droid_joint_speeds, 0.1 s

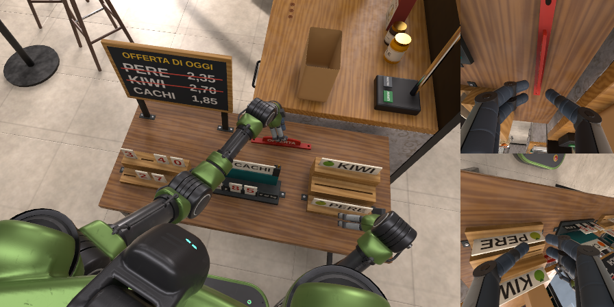R joints 41 -4 132 6 -103 -132, 399 -377 1006, 29 47 -83, -27 88 40, 26, tips 0 -22 145, 12 21 146, -12 21 146. L joints -26 42 52 -2 -50 -142, 714 -145 946, 0 -40 -92, 100 4 -2, 26, tips 0 22 145, 12 -21 147, -12 -21 147. Torso joints 671. Base. Camera 59 -91 1991, 45 10 -89, 19 -98 -2

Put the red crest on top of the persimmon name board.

[0.00, 0.00, 0.00, 0.00, 0.00, 0.00, 0.79, 0.000, 0.000, 0.000, 0.000, 0.000, 0.000, 0.000, 0.000, 0.000, 0.00, 0.01, -0.05, 0.00, 0.04, 0.00, 0.80, 0.000, 0.000, 0.000, 0.000, 0.000, 0.000, 0.000, 0.000, 0.000, 0.000, 0.000, 0.000, 0.00]
